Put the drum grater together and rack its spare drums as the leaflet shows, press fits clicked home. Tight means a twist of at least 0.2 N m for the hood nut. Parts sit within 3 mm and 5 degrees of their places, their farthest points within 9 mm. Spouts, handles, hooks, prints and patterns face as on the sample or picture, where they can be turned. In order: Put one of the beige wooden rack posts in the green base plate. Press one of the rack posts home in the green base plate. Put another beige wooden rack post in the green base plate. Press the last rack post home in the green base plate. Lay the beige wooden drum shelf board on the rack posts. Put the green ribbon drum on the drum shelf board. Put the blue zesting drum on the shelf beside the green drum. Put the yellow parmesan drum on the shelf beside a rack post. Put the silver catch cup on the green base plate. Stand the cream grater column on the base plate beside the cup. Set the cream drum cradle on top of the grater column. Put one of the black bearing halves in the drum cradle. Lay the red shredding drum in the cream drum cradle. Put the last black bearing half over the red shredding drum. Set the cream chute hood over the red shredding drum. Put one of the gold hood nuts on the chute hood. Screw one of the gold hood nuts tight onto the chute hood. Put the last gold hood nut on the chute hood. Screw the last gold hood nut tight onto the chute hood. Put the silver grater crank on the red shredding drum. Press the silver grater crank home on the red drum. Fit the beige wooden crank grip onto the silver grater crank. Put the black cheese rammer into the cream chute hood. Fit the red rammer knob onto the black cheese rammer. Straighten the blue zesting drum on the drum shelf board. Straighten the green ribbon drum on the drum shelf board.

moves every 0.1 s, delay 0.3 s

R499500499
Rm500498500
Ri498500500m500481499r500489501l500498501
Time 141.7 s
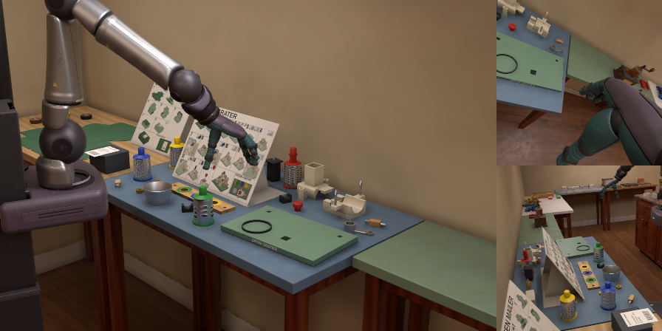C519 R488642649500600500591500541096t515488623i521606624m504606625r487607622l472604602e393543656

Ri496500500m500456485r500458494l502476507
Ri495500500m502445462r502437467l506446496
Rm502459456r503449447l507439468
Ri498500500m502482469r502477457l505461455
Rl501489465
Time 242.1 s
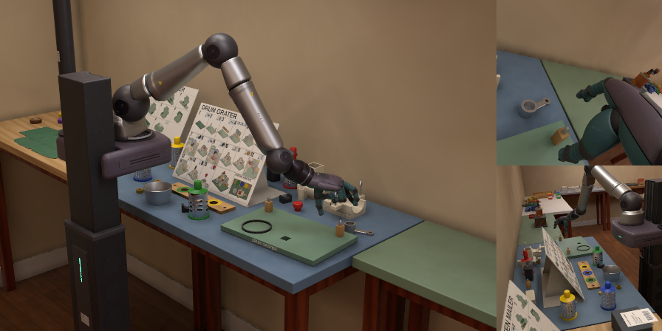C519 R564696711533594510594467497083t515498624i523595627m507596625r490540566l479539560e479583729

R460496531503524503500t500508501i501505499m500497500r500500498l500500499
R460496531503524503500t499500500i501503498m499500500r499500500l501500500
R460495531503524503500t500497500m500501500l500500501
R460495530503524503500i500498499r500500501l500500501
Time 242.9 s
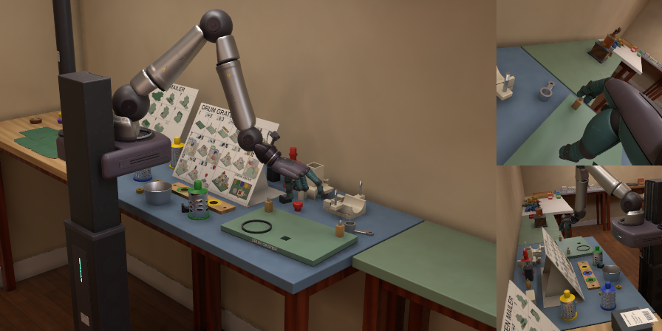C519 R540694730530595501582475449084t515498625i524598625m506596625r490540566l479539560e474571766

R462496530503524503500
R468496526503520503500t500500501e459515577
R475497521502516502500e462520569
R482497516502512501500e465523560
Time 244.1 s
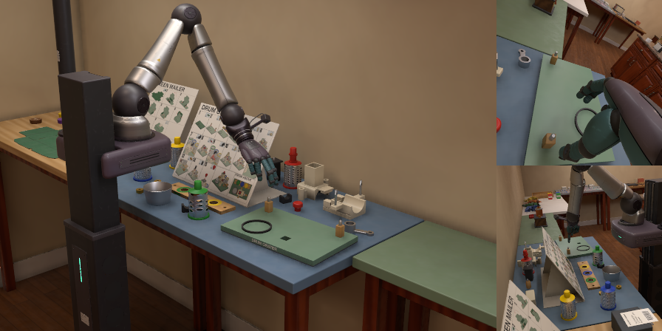C519 R512691753522597494538486408082t515498625i524595625m507596625r490540566l479539560e449569803

R463511528504523503500
R463511528504524503500
R464512528504524503500
R464512528504524504500e510503494
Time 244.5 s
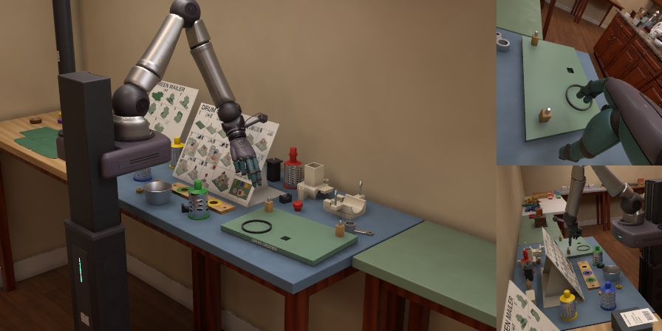C519 R501694761517598493515490402082t515498625i524595625m507596625r490540566l479539560e450567800

R464512528504524504500e516503489
R464511527504524503500e520503484
R464511527504524503500e523504482
R464511527504524503500e525506481
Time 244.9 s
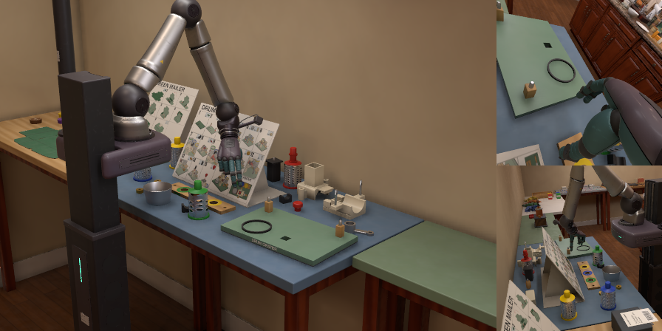C519 R489698771512599493489495401082t515498625i524595625m507596625r490540566l479539560e452567798

R464511528504524503500e526509481
R464511528504524503500e527511481
R464512527504524503500e528513481
R465512527504523503500e529515480
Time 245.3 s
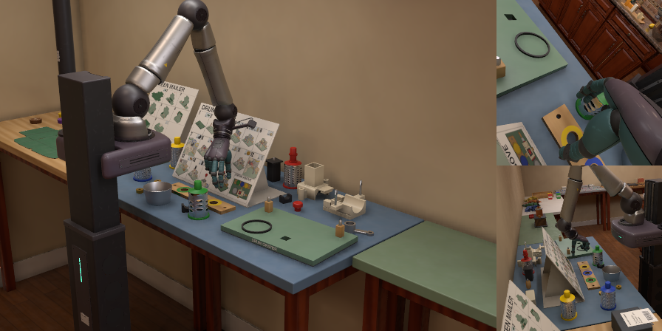C519 R477702781507600495463498407082t515498625i524595625m507596625r490540566l479539560e459569793

R466512526504522503500e529517480
R470513523503520503500e528519481
R476514518503516502500e526521484
R483514512502511501500e522520488
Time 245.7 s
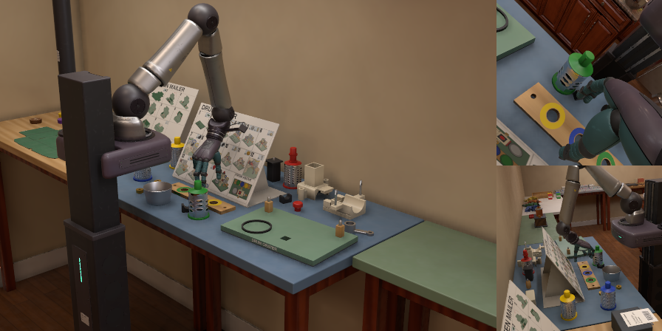C519 R465706790503600497440500420082t515498625i524595625m507596625r490540566l479539560e468573787

R490512506e518516491
R495509502501503501500e512512494
Re507507496
hold
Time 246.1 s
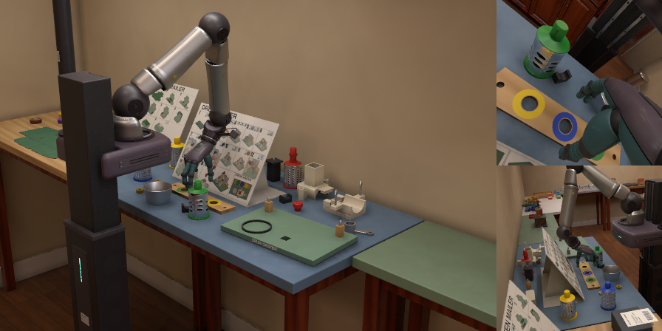C519 R457710796500600500427500432082t515498625i524595625m507596625r490540566l479539560e475579782

hold
hold
hold
R500500499
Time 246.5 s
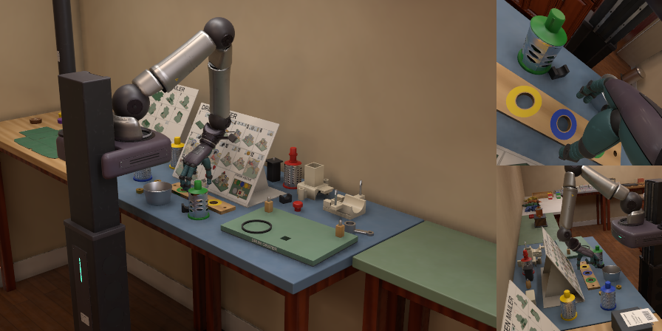C519 R457712797500600500426500433082t515498625i524595625m507596625r490540566l479539560e477581781

R501500498
hold
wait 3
R499501499
R499503499e503504500
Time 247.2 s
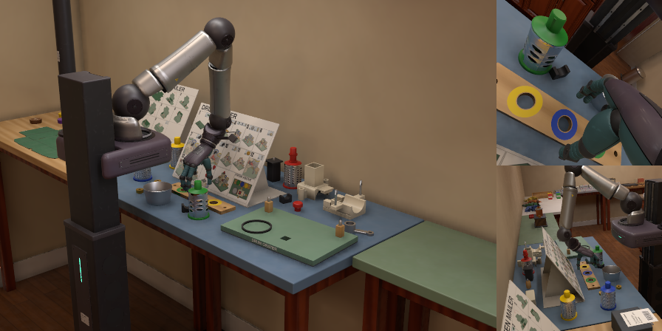C519 R457712797500600500426500433082t515498625i524595625m507596625r490540566l479539560e477581781

R500505499500500499500e505507499
R500506500e507509498
R500507499e507510498
R500507499e507510498
R500507499e507510498
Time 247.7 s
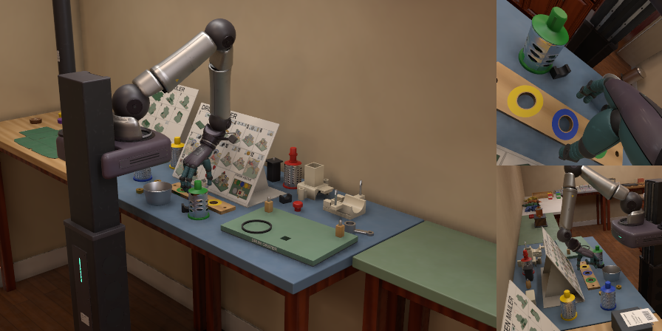C519 R457714797500600500426500433082t515498625i524595625m507596625r490540566l479539560e478583781

R499507499e507511498
R499507499e506510499
R499507499e506510499
R500507499500500500500e507510497
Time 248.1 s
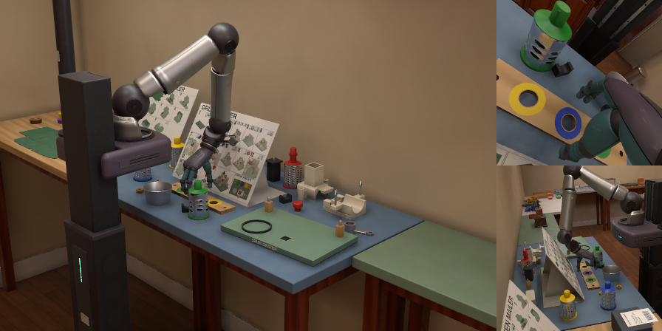C519 R457716797500600500426500433082t515498625i524595625m507596625r490540566l479539560e481586780

R500507499e507511498
R500507499e507511497
R499507499e506511498
R499507500e507512496
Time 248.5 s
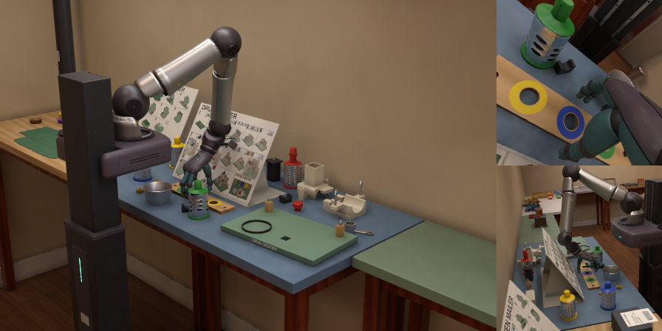C519 R457719797500600500426500433082t515498625i524595625m507596625r490540566l479539560e483589779

R500507500e507511496
R500507499e507511496
Re505508496
hold
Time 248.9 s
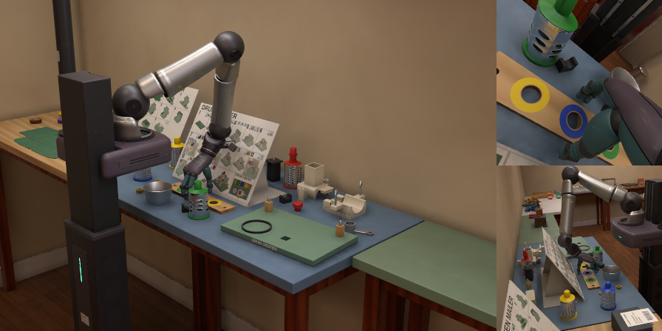C519 R457721797500600500426500433082t515498625i524595625m507596625r490540566l479539560e485592778

hold
hold
Rt500503500i500495500m500495500
hold
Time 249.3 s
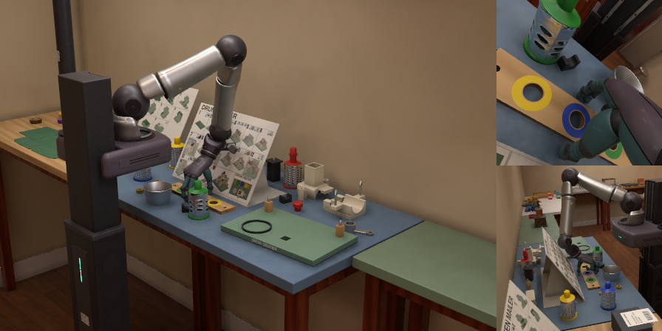C519 R457722797500600500426500433082t515498625i524595625m506596625r490540566l479539560e486594777

Rt500503500i500495500m500495500
Rt500503500i500495500m500495500
Ri500495500m500495500
Rt500503500i500495500m500495500
Rt500503500i500495500m500495500
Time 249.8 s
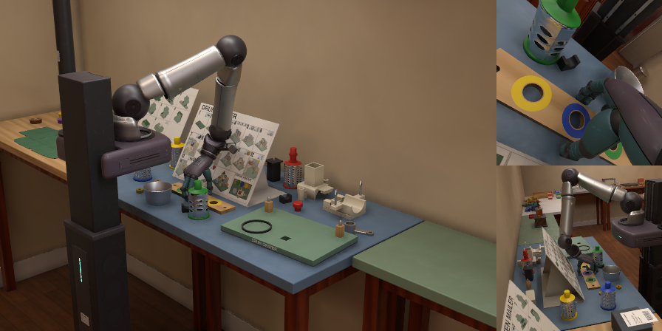C519 R457722797500600500426500433073t515502625i524589625m506590625r490540566l479539560e486594777

Ri500495500m500495500
Rt500503500i500495500m500495500
Ri500499500m500495500
Rt500498500m500495500
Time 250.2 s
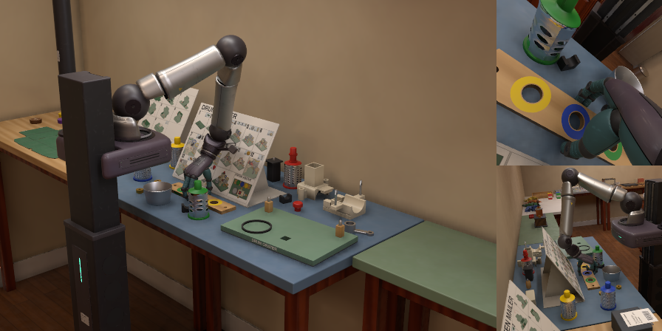C519 R457722797500600500426500433064t515505625i524583625m506584625r490540566l479539560e486594777

Rt500506500i499496500m500497500r500500499l500500499
Rt501520498i499490499m500492498r500500497l500500497
Rt502533496i499485498m500488497l501500497
Rt502533496i499485498m499486497r500500497
Rt502534494i499482497m499483496r500500497l501501497
Rr500500497
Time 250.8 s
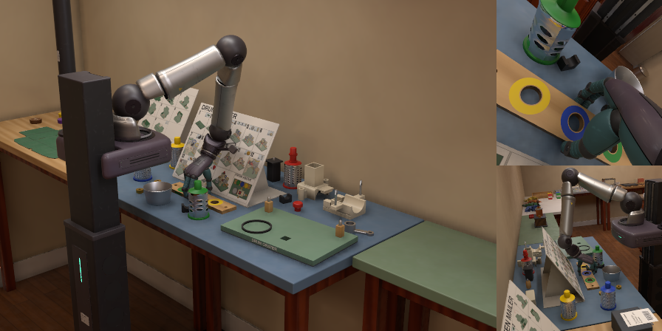C519 R457722797500600500426500433059t515507625i524581625m506581625r490540564l478539558e486594777

Rr500500497
R499499499r500500497l500500498
R499496499
R500491499t501533494r500501497l500500498
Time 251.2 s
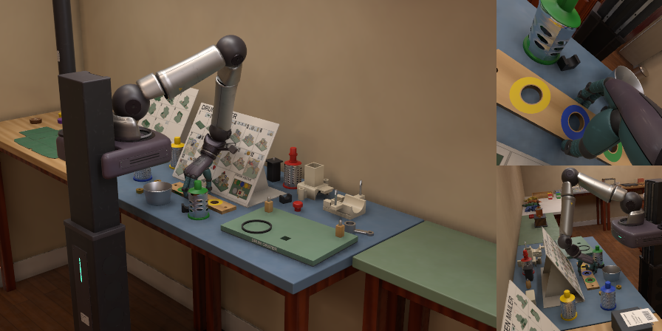C519 R457722797500600500426500433058t515508625i524581625m506581625r490540561l479540555e486594777

R504483496
R511476491
R522471483500499500500r499501499l500501499
R531468476
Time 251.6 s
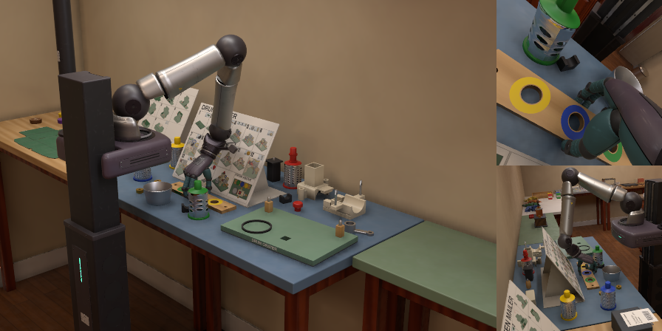C519 R457721797500600500426500433058t515508625i524580625m506581625r490540558l479540553e486592776

R539467470
R543468466500499500500t502533494r500502499l500501499
R545469464500498500500
R546469464
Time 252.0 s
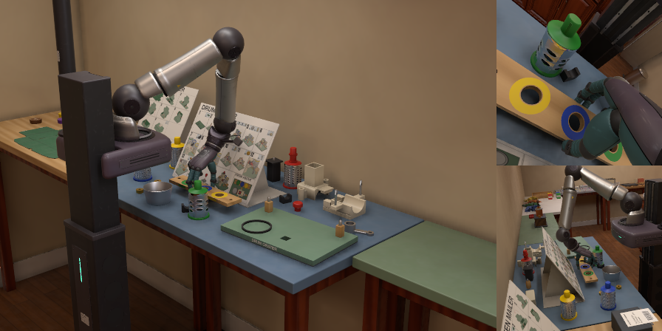C519 R464712791500600500426500432058t515508624i524580625m506581625r490541557l478541552e483584766

R547469464
R546469464499499499500
R545469465499498499500
R543471466
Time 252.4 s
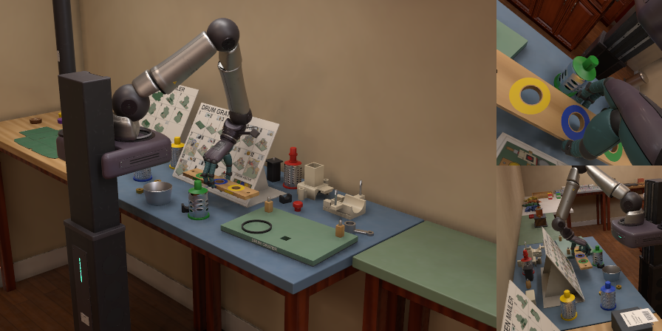C519 R479702780500600500427500431058t515508624i524580625m506581625r490543556l478542551e479576755

R541477468
R539484469500499500500
R540493468
R542499467500498500500
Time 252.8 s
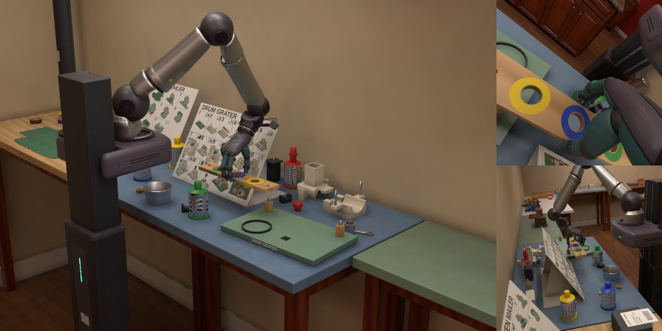C519 R494692769500600500429500430058t515508624i524580625m506581625r490543556l478542551e476572748

R545504465
R548506463
R549508461499499499500
R550508461500498499500
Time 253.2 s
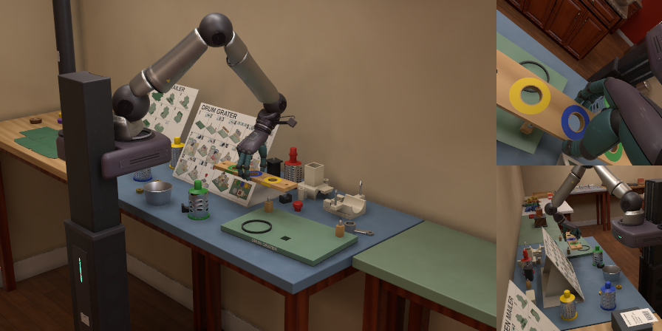C519 R508690758500600500430500429058t515508624i524580625m506581625r490543556l478542551e478575743

R549508461
R549507462500498499500t503533494i498482497
R544509465
R539510470
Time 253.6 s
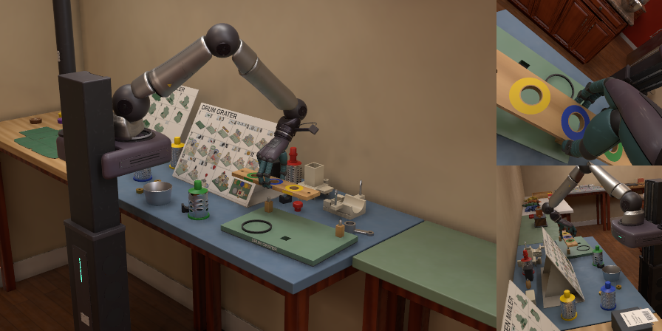C519 R524692746500600500431500428058t515508624i524580625m506581625r490543556l478542551e483584739

R528513478
R518514486
R508512493
R502509497
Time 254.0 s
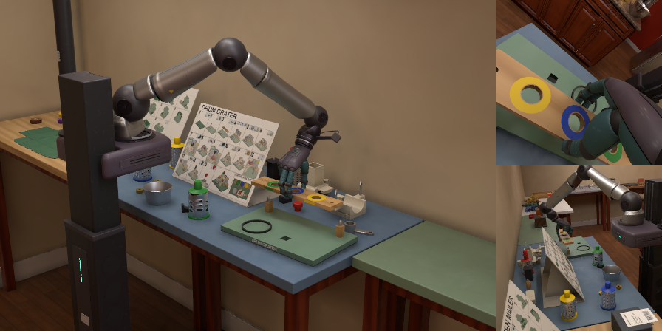C519 R539696734500600500432500427058t516508624i523580625m506580625r490543556l478542551e488594737

hold
hold
hold
R499499500500499500500
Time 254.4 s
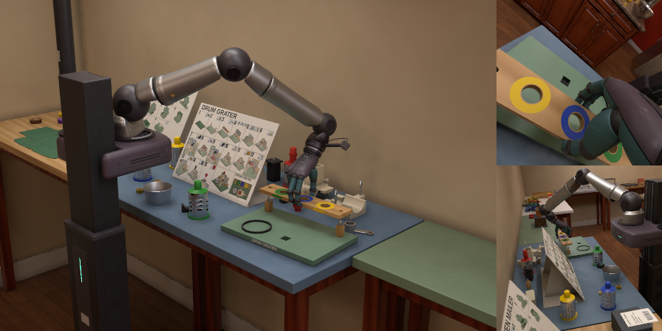C519 R542700732500600500432500427058t516508624i523580625m506580625r490543556l478542551e489598737

hold
hold
R498501500
R498502500
R497504500t501533494m500484496
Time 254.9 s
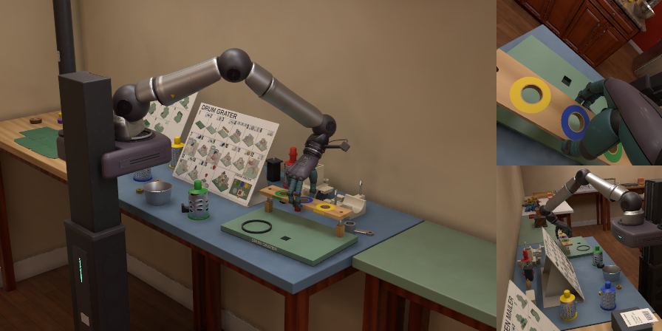C519 R543701732500600500432500426058t516508624i523580625m506580625r490543556l478542551e489598737

R498505499500499500500
R497506499
R498507499
R498507500
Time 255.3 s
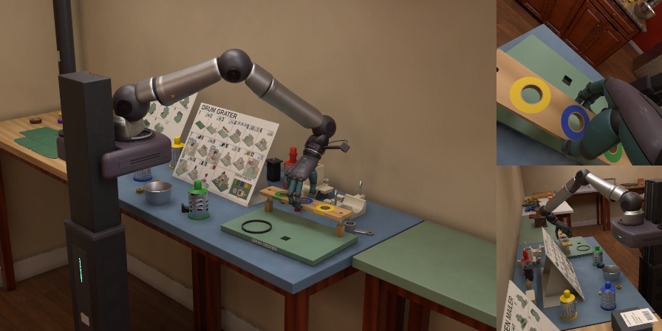C519 R542702732500600500432500426058t515508624i523580625m506580625r490543556l478542551e490598737

R498506500
R498506500
R499506500
R499506500
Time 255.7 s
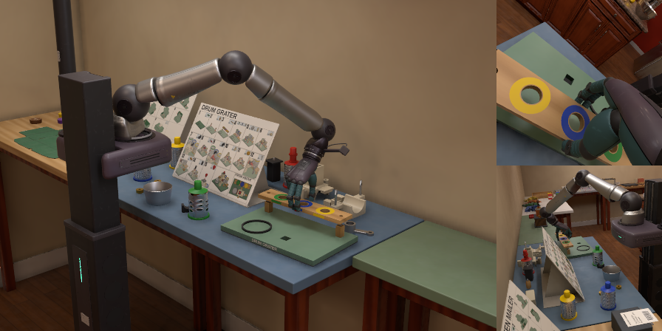C519 R542704731500600500433500426058t515508624i523580625m506581625r490543556l478542551e490600737

R499506500
R499506500
R498505500
hold
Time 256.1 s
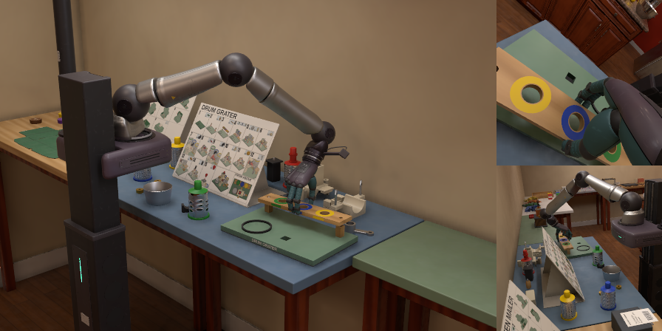C519 R542707731500600500433500426058t515508624i523580625m506581625r490543556l478542551e491601737

hold
R498501501t501530496i499484498m500485497
Rt500514500i500493500m500493499
Rt500499500i500501500m500501500
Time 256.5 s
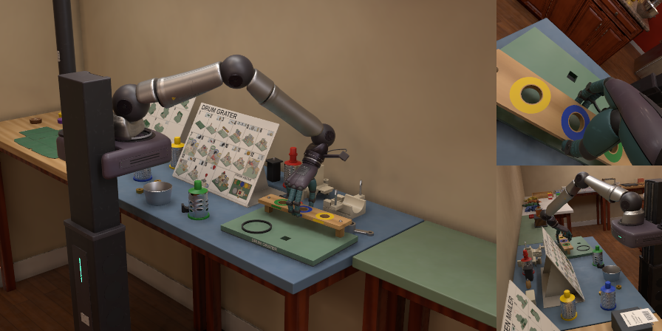C519 R542708731500600500433500426059t515507624i524581625m506581625r490543556l478542551e491602737

Rt500498500i500503500m500503500
Rt500496500i500505500m500505500
R499500500t500492500i500511500m500511500r500499502l500499501
Rt500494500r500498506l501498505
Rt500498500i500506500m500506500r500499504l500499504
Rt500502500i500501500m500501500r500497504l501498504
Rr500498504l501498503
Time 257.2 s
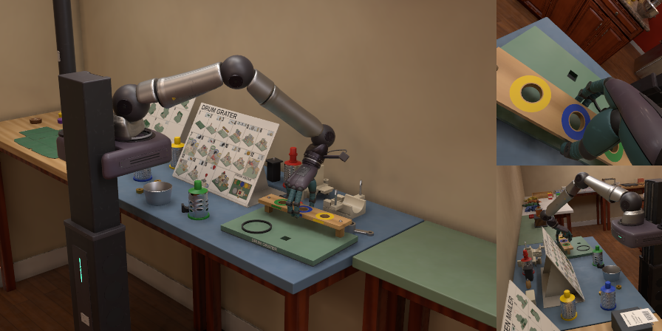C519 R542709732500600500433500426075t515500624i524590626m506589625r490542557l478541551e491603737

Rl501499503
R498497500
R498495500r500500502l500500501
R498489500r500501502l500500501
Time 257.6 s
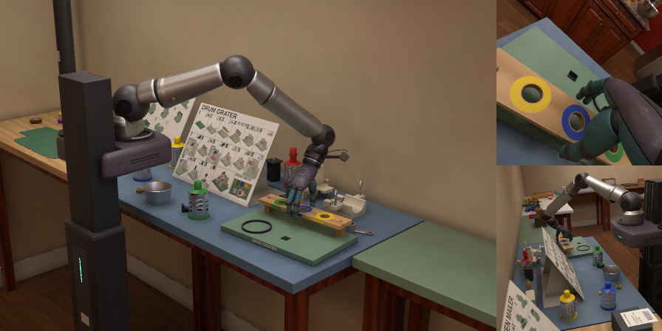C519 R542708731500600500433500426077t515500624i524593626m506592625r490539563l479538557e491603737

R499484500l500500501
R499479500
R499478500
R499480500
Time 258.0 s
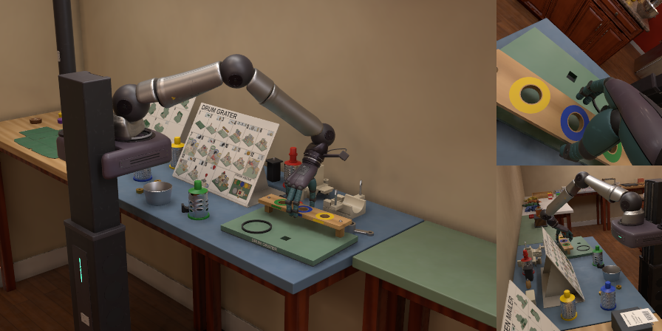C519 R542707731500600500433500426077t515501624i524593626m506592625r490540566l479539559e491601737

R498485500
R498490500
hold
hold
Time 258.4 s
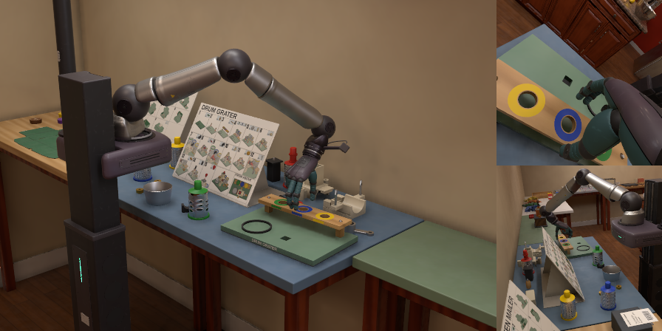C519 R542700731500600500433500426077t515501624i524593626m506592625r490540566l478539559e489597736

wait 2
R499499500
hold
Rt500499500i500502500m500501500r500499502
Rt500494500i499507500m499505500r500497515l501498509
Rt500490499i498509499m498510500r498516544l500504531
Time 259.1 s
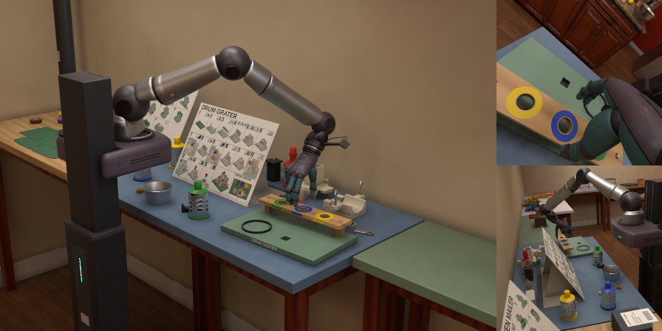C519 R542698731500600500433500426077t515501624i524593626m506592625r490540566l478539559e489596736

Rt500489499i498509499m498512500r497551553l496531547
Ri498507499r497566537l492561534
Rr500545512l492557513
Rr500521498
Rr500509498l500513495
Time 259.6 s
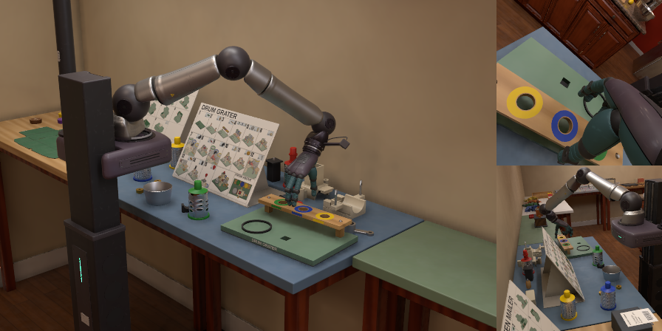C519 R542698731500600500433500426096t515489623i522604625m505604625r488569620l475553602e489596736

Rl501506497
hold
hold
hold
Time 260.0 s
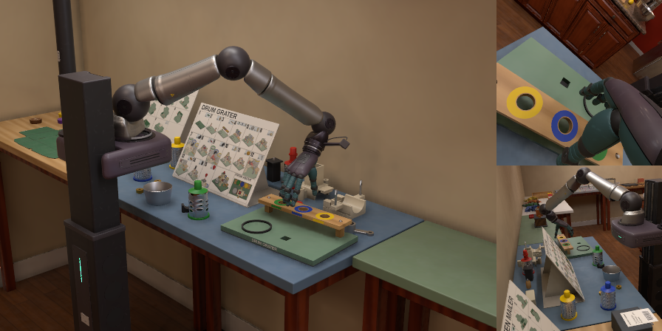C519 R542698731500600500433500426096t515488623i521605625m504606625r487605622l471602604e489596736

R494499501500499502500t500509501i500495501m500489500r500489500l501493504
R489499503501497504500i500495501l501492504
R479498507503495508500t500508501m500495500r500496500
R471498511505493512500t500504500m500498500r500498500l500498501
R462498514507491515500
